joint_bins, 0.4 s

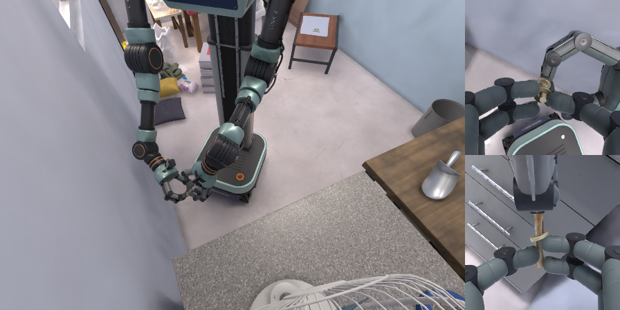R joints 22 -9 27 88 -51 -69, 524 58 734, 40 86 -32, 85 -21 49, 2, tips 0 -12 129, 12 7 130, -12 8 130. L joints 2 -8 85 21 -68 65, 507 75 767, 33 -46 -83, -39 -86 32, 7, tips 0 14 130, 12 -11 130, -12 -10 130. Torso joints 773. Camera 728 348 1455, -50 -23 -84, -36 93 -4

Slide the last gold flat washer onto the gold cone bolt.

128 128 128 128 128 128 0 128 128 128 128 128 128 128 128 128 131 127 119 128 134 126 0 128 128 128 128 128 128 128 127 129 128
